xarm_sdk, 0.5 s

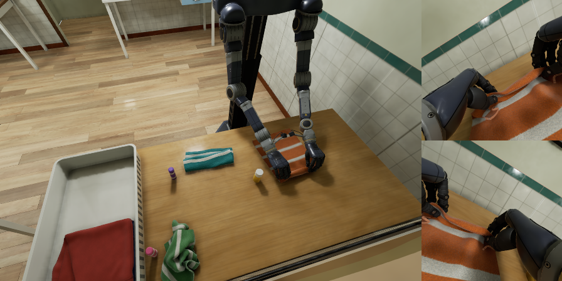R 718 -91 839, 53 21 -82, 84 0 55, 3, tips 18 38 124, 22 57 126, 4 54 126, -12 49 122, -27 51 110. L 717 50 839, 54 -21 -82, -83 0 -55, 1, tips 14 -38 125, 21 -54 127, 5 -54 127, -12 -48 122, -28 -49 109. Base. Camera 1041 -567 1733, -58 14 -80, 26 97 -1
right.set_servo_cartesian([717.6, -90.8, 838.9, 146.3, -10.1, 97.0])
right.set_gripper_position(22)
right.move_thumb(17.6, 38.1, 124.3)
right.move_index(22.2, 57.2, 125.8)
right.move_middle(4.3, 54.1, 125.8)
right.move_ring(-12.1, 49.0, 121.8)
right.move_little(-27.1, 50.8, 109.5)
left.set_servo_cartesian([717.4, 50.4, 838.9, -146.0, -9.8, -96.7])
left.set_gripper_position(7)
left.move_thumb(13.6, -38.0, 125.0)
left.move_index(20.8, -53.5, 126.6)
left.move_middle(5.4, -54.2, 126.9)
left.move_ring(-12.4, -47.7, 121.8)
left.move_little(-27.6, -49.3, 109.2)
base.move(0.0, 0.0, 0.0)

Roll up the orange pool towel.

right.set_servo_cartesian([728.0, -91.3, 837.5, 146.2, -10.1, 97.0])
right.set_gripper_position(0)
right.move_thumb(18.6, 69.2, 109.2)
right.move_index(20.0, 39.1, 118.0)
right.move_middle(4.9, 45.1, 121.3)
right.move_ring(-12.9, 48.1, 121.6)
left.set_servo_cartesian([727.4, 52.6, 838.0, -146.6, -9.7, -96.1])
left.set_gripper_position(0)
left.move_thumb(19.6, -72.5, 108.0)
left.move_index(18.6, -31.9, 117.1)
left.move_middle(4.7, -43.0, 120.9)
left.move_ring(-13.0, -46.9, 121.3)
left.move_little(-27.5, -49.6, 109.2)
base.move(-0.2, 0.0, 0.0)
